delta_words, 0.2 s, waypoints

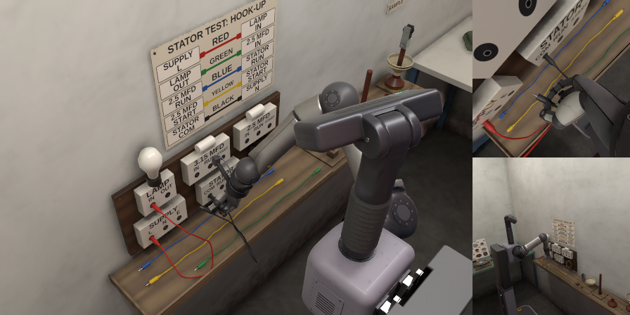R -89 1047 856, -76 55 -36, 32 79 52, 2, tips 15 29 91, 17 48 93, 5 38 53, -9 36 47. Base. Camera 1181, -1 70 72, 100 1 0

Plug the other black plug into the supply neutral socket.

R left 38 down 13 near 26 cw 12 tipleft 2 close 1t502508496i500492495m500500500r500498501 B500500500
